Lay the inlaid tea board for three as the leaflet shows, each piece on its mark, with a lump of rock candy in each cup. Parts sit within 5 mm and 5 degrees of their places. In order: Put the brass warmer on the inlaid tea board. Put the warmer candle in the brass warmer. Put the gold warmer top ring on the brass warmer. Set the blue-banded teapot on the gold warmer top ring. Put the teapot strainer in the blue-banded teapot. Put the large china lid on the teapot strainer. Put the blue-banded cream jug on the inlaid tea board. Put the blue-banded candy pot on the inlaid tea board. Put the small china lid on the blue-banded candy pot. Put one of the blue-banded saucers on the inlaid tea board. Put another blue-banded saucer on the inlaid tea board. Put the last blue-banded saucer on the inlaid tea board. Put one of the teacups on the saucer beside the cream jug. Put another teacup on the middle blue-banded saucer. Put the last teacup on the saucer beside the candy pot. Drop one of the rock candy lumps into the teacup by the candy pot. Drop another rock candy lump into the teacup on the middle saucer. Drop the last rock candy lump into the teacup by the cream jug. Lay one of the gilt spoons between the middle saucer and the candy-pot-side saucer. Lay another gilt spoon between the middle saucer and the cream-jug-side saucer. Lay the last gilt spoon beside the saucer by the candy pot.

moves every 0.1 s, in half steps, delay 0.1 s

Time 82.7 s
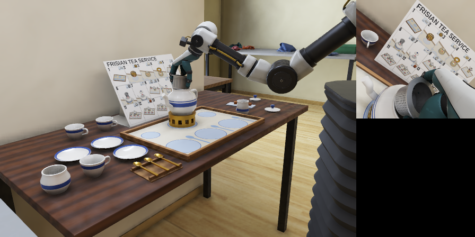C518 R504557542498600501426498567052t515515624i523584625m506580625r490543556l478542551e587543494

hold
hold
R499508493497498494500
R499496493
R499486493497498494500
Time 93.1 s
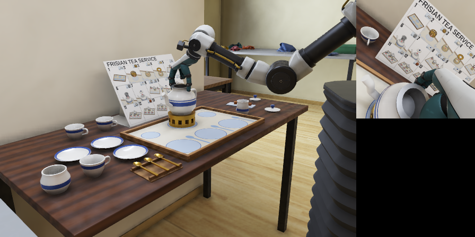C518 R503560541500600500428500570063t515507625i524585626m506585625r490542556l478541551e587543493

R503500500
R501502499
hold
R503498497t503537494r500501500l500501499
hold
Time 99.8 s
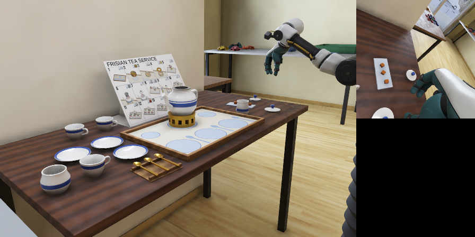C518 R610557595500600499476500597036t515521625i523572625m506573625r490540566l479539560e656542512

R506580483
R506578483501504501500
R507570485
R506558486500502500500
R503532492
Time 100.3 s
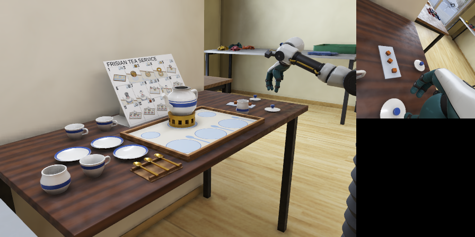C518 R612575592499600500478500598036t515521625i523572625m506573625r490540566l479539560e661550506

hold
hold
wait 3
R499494499
hold
hold
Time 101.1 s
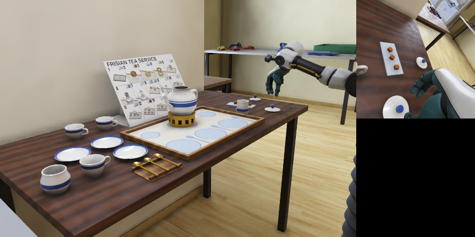C518 R612578592500600499479501598036t515521625i523572625m506573625r490540566l479539560e662551505

hold
R502518496
R502542496
R503560494
R502558496
R502550496
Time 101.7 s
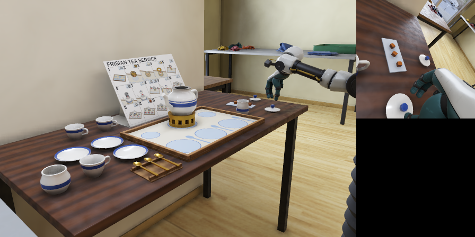C518 R612585591500600499478501598036t515521625i523572625m506573625r490540566l479539560e663552503

R500538497
R500518497
R500506497
hold
hold
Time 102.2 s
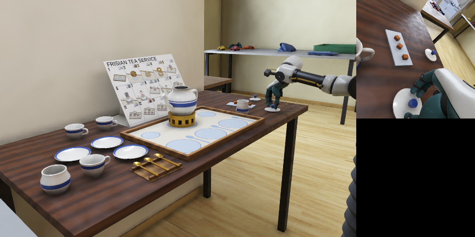C518 R612594591500600499478501598036t515521625i523572625m506573625r490540566l479539560e663554502

hold
Rt500506500i500496500m500495500
hold
Rt500506500i500496500m500495500
Rt500505500i500495500m500495500
Rt500504500m500495500
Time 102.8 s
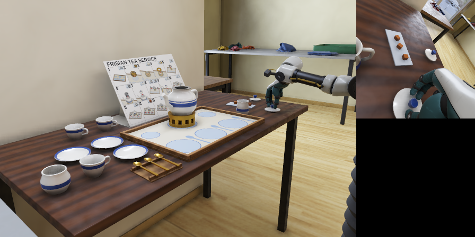C518 R612594591500600499478501598025t515527625i523568625m506567625r490540566l479539560e663554502

Rt500504500i500495500m500495500
Rt500504500i500495500m500495500
Rt500505500i500495500m500495500
Rt500500499i500495500m500495500
Rt500499500i500495500m500497500
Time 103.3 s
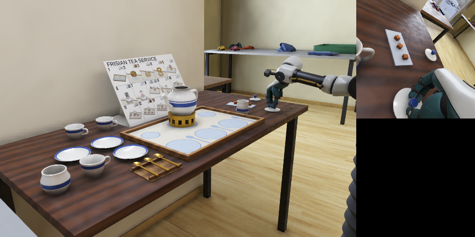C518 R612594591500600499479501598013t515532625i524560625m506560626r490540566l479539560e663554502

Rt500504499i500499499m500499499
Rt501511498i500499499m500498499r500500498l500500499
Rt501517495i499497498m500496497r500500497l501500497
Rt501512497m500495498
Rt500510497r500500497l501501497
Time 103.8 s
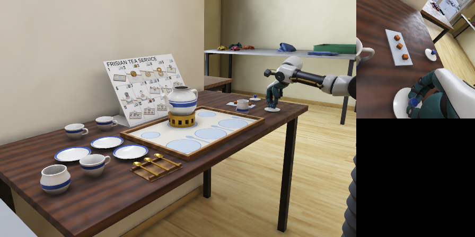C518 R612594591500600499479501598010t516535624i524560625m506559625r490540564l479539558e663554502

R500492497i499495499r500500497l501500497
R500478497
R501456499r500500497l500500498
R500428500501496501500
R500408500500492500500r500501497l500500498
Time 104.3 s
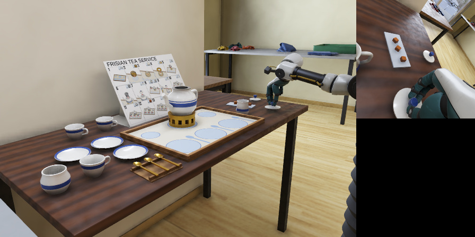C518 R612589591500600499479501598010t515534624i524560626m506559626r491540560l479540554e663553502

R499388499500488500500t501511497i499494498m500493497l500501498
R497378500500486500500t501512496i499493498
R489374505500484500500t501514495i499493497m500492496r499501498l500501499
R478380515500484500500l500501499
R461390529500484500500r499501499
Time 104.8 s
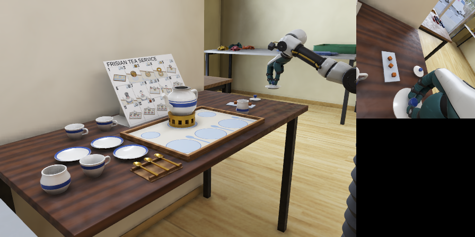C518 R611563592499600500468500595009t515534624i524559625m507559625r490541557l479541552e661548508

R445406541500484500500m499493497r500502499l500501499
R428430552500484500500
R424450556500486500500
R428472552500488500500
R442484544503492500500
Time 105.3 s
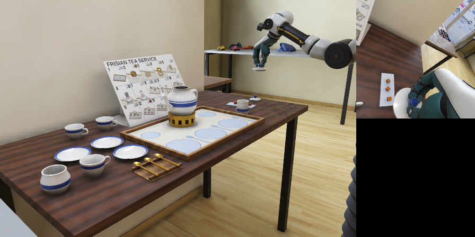C518 R596546604500600499456501590009t515535624i524559625m506559625r490543556l478542551e648528519

R464492523503494500500
R486494508
hold
hold
hold
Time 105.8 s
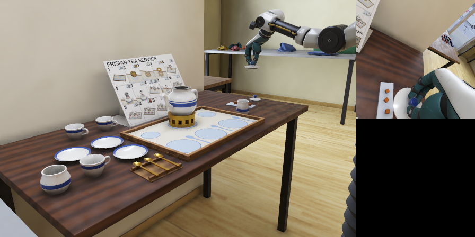C518 R590545609500600499453501588009t515535624i524559625m506559625r490543556l478542551e642515522

hold
hold
R500498494
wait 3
B500501501
B501507509
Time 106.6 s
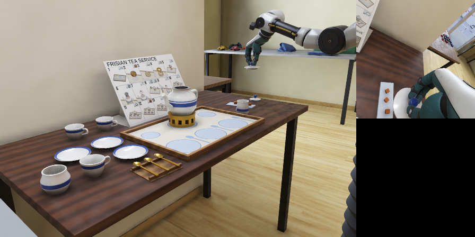C518 R590545609500600500453500588009t515535624i524559625m506559625r490543556l478542551e642516522

B503520525
B505534542
B507546556
B507554566
B507558571
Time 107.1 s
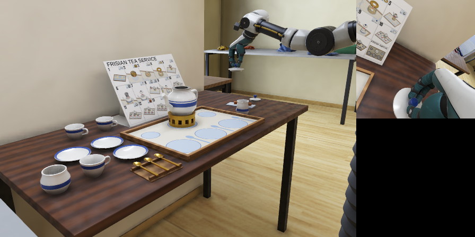C518 R562545592500600499444500583009t515535624i524559625m506559625r490543556l478542551e622516510

B507555568
R513494502 B506548560
B505537546
B503524530
hold
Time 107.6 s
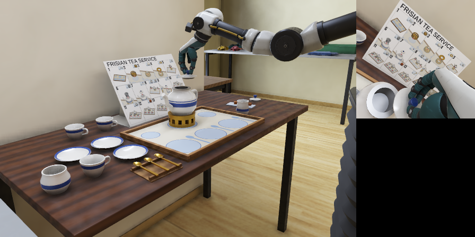C518 R511545550500600500428500570009t515535624i524559625m506559625r490543556l478542551e586516482

hold
hold
hold
hold
hold
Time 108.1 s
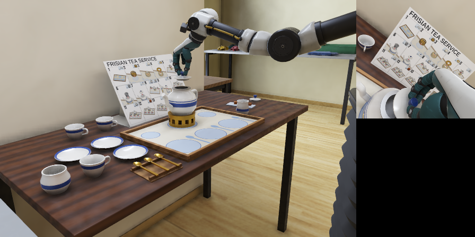C518 R505545544500600499426500567009t515535624i524559625m506559625r490543556l478542551e583516479

hold
hold
hold
Rt502513496i498493498
hold
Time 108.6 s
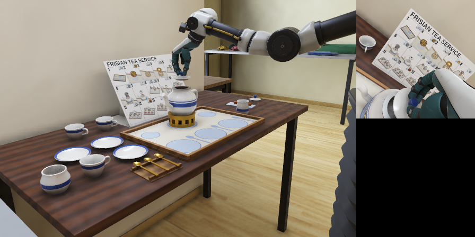C518 R504545543500600500426500567009t515535624i524559625m506559625r490543556l478542551e583516478

R500500494
R500514492
R499530490
R499536490
R497534491
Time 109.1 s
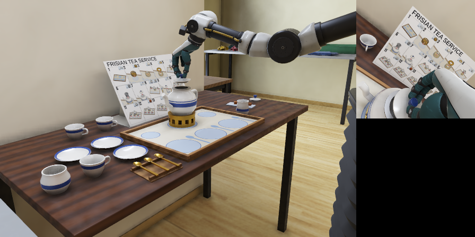C518 R504548542500600500426500567010t516534624i523559625m506559625r490543556l478542551e584518478

R500528494
R502518496
R503506497
hold
hold
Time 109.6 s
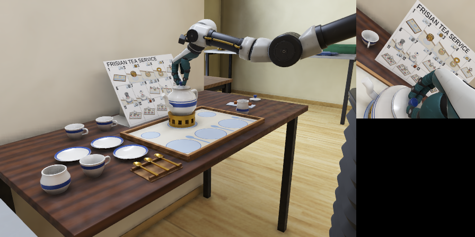C518 R504555542500600500426500567010t516534624i523559625m506559625r490543556l478542551e584520477

Rt500509497i499495498m500495498
Rt500502500i500499500m500499500
Rt500498500i500502500m500502500
Rt500497500i500504500m500504500
Rt500494500i500507500m500507500r500499501l500500501
Rt500490500i500511500m500512500r500498504l500498504
Rt500492500i500507500m500512500l500499503
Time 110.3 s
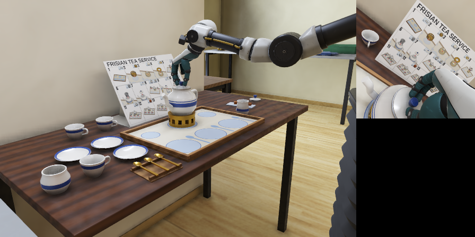C518 R504555542500600500426500567020t516529624i523565625m506564625r490543556l478542551e584520477

Rt499496500m500507500r500498506l500499504
Rm501500500r500500504l500500503
R502496496r500500504l500500503
Rm500498500r500500502
Rr500499503l501500502
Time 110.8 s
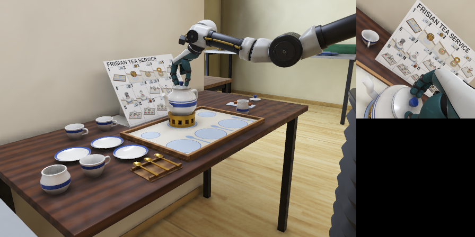C518 R504555541500600500426500567033t515523625i523570625m507571625r490541563l478541557e584520477

Rr500500502
Rr500500502
Rl500499501
Rt500497500i500502500m500502500
R501476499t500486500i500514500m500514500
R503452497t500479500i500521500m500521500
R524440510500498500500t500482500i500518500
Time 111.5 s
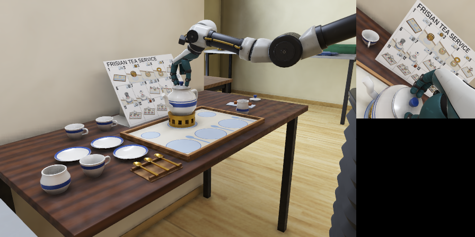C518 R504555541500600500426501567040t515519625i524574625m506575625r490540566l478540559e584520477

R556452527500496500500
R587472547500494500500
R602486555500492500500
R608494558500492500500
R608496558500492500500
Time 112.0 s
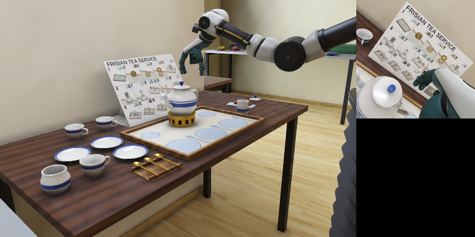C518 R517546549500600500424500565076t515501625i524592625m506592625r490540566l478539559e592525484

R605494558500494500500
R605496558499494499500
R606496556499492499500
R608498558500492500500
R606502556500492500500
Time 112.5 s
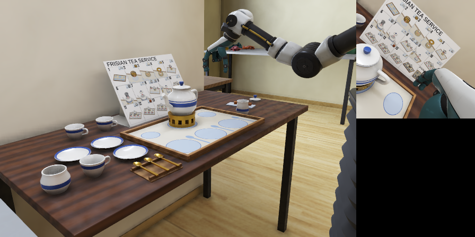C518 R543546564500600500420500560076t515501625i524592625m506592625r490540566l478539559e613531499

R603512556500494500500
R598530553500494500500
R589552547500494500500
R571572537499494501500
R552586525500494500500
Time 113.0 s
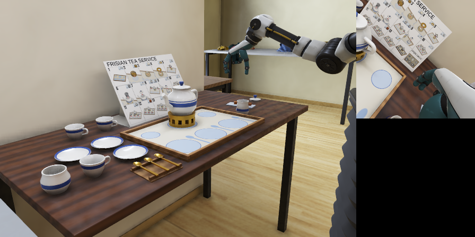C518 R567552578500600500416500555076t515501625i524592625m506592625r490540566l478539559e638529509

R529586513500494500500
R515576505500494500500
R507550499
R503524497
hold
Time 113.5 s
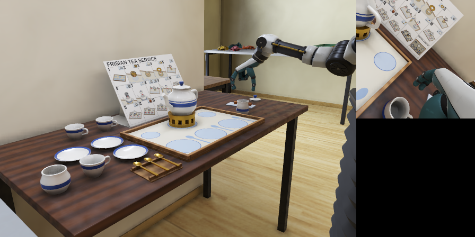C518 R574571582500600499414501551076t515501625i524592625m506592625r490540566l478539559e645531508

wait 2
R502494496
R502502496
R502522496
R503544494
R503556494
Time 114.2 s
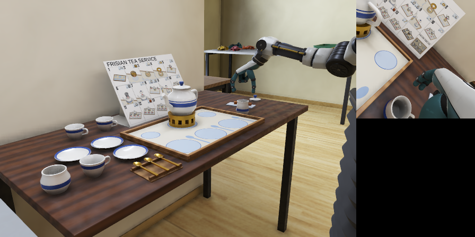C518 R574573582500600500414500551076t515501625i524592625m506592625r490540566l478539559e644532508

R503556494
R502546496
R500532497
R501514499
hold
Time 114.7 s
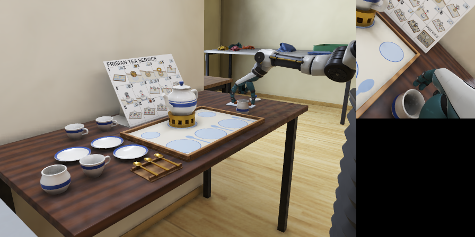C518 R574586581500600499414501551076t515501625i524592625m506592625r490540566l478539559e642536505

R502496496
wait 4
R500494497
hold
hold
hold
Rt500504500i500495500m500495500
hold
Ri500495500m500495500
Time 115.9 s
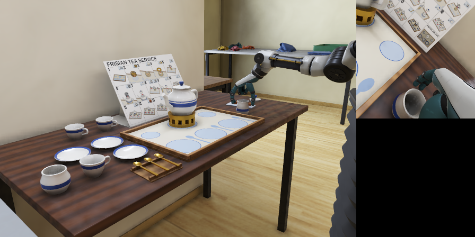C518 R574587582500600500414500551074t515502625i524591625m506591625r490540566l478539559e641536505

Rt500504500i500495500m500495500
Ri500495500m500495500
Rt500504500i500495500m500495500
Rt500504500i500495500m500495500
Rt500504500i500495500m500495500
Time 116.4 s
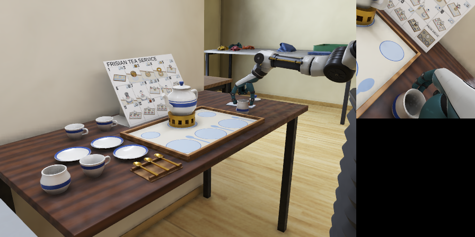C518 R574587581500600500414500551060t515508625i523583625m506583625r490540566l478539559e641536505

Rt500504500i500495500m500495500
Rt500504500i500495500m500495500
Rt500504500i500495500m500495500
Rt500504500i500495500m500495500
Rt500504500i500495500m500495500
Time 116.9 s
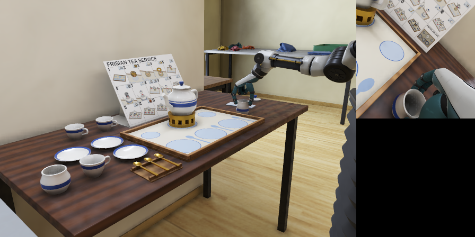C518 R574587581500600500414500551046t515514625i523575625m506575625r490540566l478539559e641536505

Rt500502500i500499500m500499500
Rt501509499i500498499m500498499r500500498l501500499
Rt501515498i499495499m500496498r500500497l501500497
Rt501516498i499494499m500494498
Rt501515498i499491499m500492498r500500497
Rm500491498r500500497l500500498
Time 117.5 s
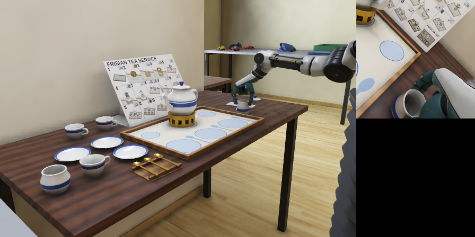C518 R574587582500600499414500551042t515516624i523574625m506574625r490540563l479540557e641536505

Rl501500498
Rm500492498r500500497l501501498
R502494496l500501498
R502482496r500500497l500500498
R502464496l500500498
R500438497500506500500
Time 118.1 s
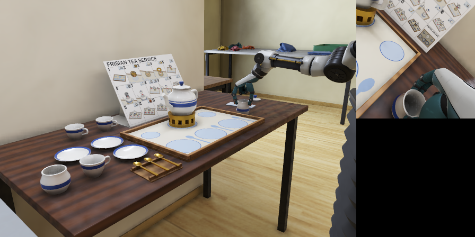C518 R574586581500600499414500551042t515516625i524573626m506573625r491540559l479540553e642536505

R501418499500516500500t500515497r499501498l500501499
R501396499500524500500
R502384496500528500500
R503378497500530500500r500502499l500501499
R503374500500532500500
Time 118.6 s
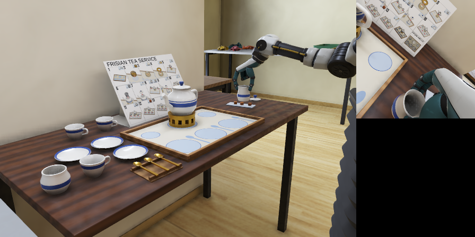C518 R574567581500600499421500562042t515516624i524572626m506573625r490541557l478541552e646532508

R508376506500532500500
R515378513500532500500
R529392525500530500500
R542410535500528500500
R550434544501526499500
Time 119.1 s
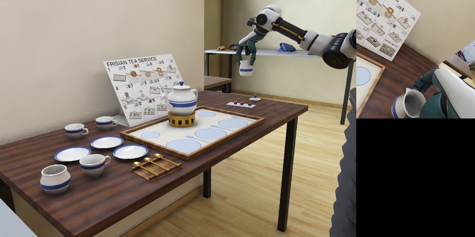C518 R576541584500600500439500579042t515516624i524572626m506573625r490542556l478542551e643524512

R551458545501522499500
R537480531500514500500
R520490512500506500500
R506494500
hold
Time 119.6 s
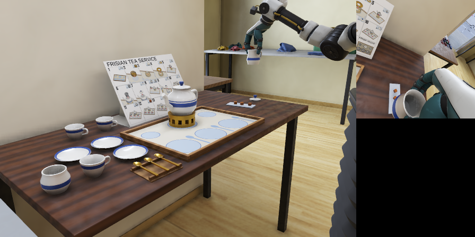C518 R586530593500600499454500589042t515516624i524572626m506573625r490542556l478542551e642518515

Rt502515498
B501501501
B504507506
B509517514
B515529523
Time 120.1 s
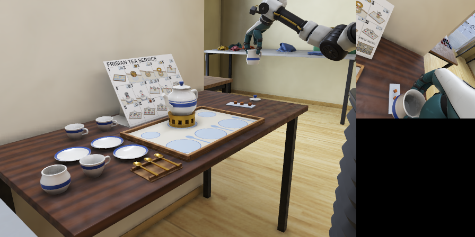C518 R585531593500600499453500588042t515516624i524572626m506573625r490542556l478542551e640518514

B521539531
B526548538
B529555543
B531559547
B532561549
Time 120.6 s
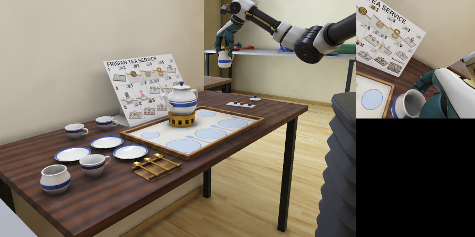C518 R545530570500600500443500582042t515516624i524572626m506573625r490542556l478542551e609518498

B531561549
B530559547
B528554543
B525548538
B520538530
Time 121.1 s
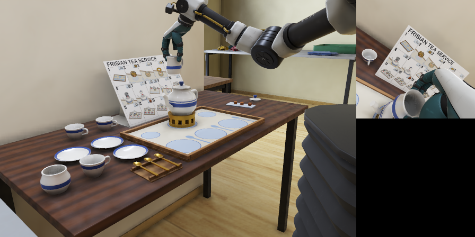C518 R492530529500600500430500572042t515516624i524572626m506573625r490542556l478542551e568518470

B515527522
B509516514
hold
hold
hold
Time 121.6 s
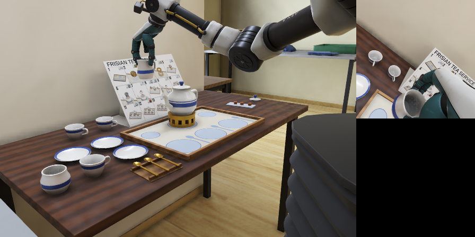C518 R472530509500600500425500567042t515516624i524572626m506573625r490542556l478542551e552518455

hold
hold
hold
hold
hold
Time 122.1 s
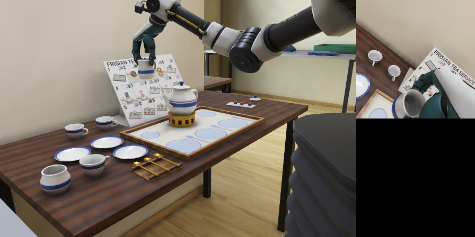C518 R472530509500600500425500567042t515516624i524572626m506573625r490542556l478542551e552518455

hold
hold
hold
R502520496
R503546497
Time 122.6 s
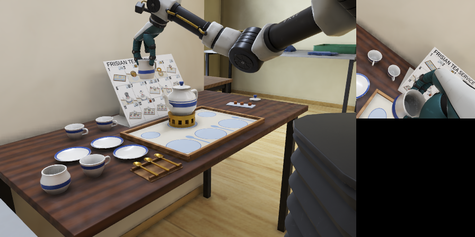C518 R472530510500600500426500567042t515516624i524572626m506573625r490542556l478542551e552518455

R504578499
R506592500
R506606497
R506610497
R506606497
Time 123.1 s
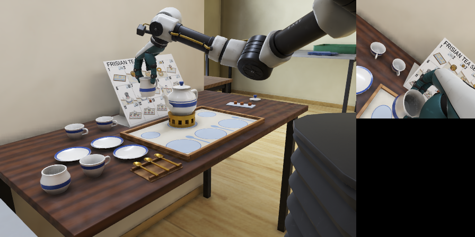C518 R473549510500600500425500567042t515516624i524572626m506573625r490542556l478542551e558524455

R504598499
R503584497
R503568497t500515498
R503538497
R503512497
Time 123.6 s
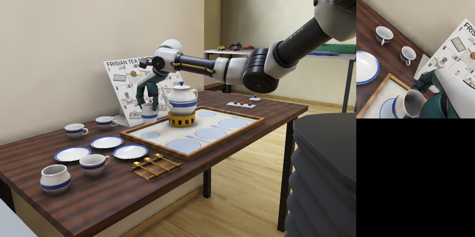C518 R473572510500600499425501567042t515516624i524572626m506573625r490542556l478542551e559532450

hold
R503494497
hold
R501504499
R501520499
R501532499
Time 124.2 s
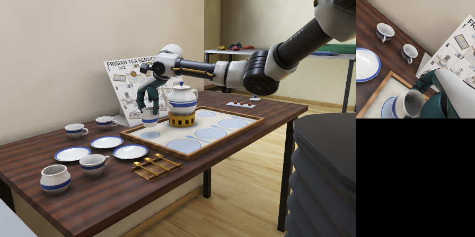C518 R473575510500600500426500567042t515516624i524572626m506573625r490542556l478542551e559533450

R503536497
R503530497
R503524497
R503514497
hold
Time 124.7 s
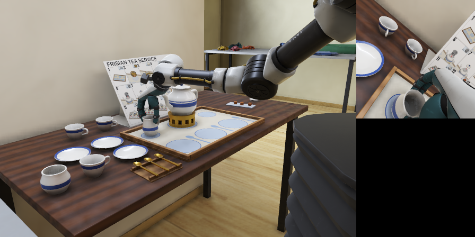C518 R473583510500600500425500567042t515516624i524572626m506573625r490542556l478542551e558536447

hold
Rt501512499i500494499m500494499
Rt500504500i500498500m500498500
Rt500499500i500501500m500501500
Rt500497500i500503500m500503500
